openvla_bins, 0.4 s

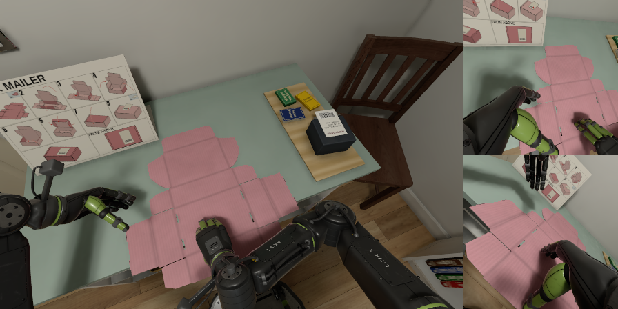R -60 261 589, -1 47 88, -51 -76 40, 96, tips 15 -12 123, 21 106 124, 4 106 126, -13 107 122, -28 104 102. L -262 144 526, 75 48 44, 30 34 -89, 96, tips 15 12 123, 21 -106 124, 4 -106 125, -13 -107 122, -28 -104 102. Base. Camera 1471, 0 -49 -87

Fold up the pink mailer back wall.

115 133 132 128 128 128 255 128 128 128 128 128 128 128 128 128 128 128 128 128 128 128 121 128 130 122 141 113 255 128 128 128 128 128 128 128 128 128 128 128 128 128 128 128 128 128 128
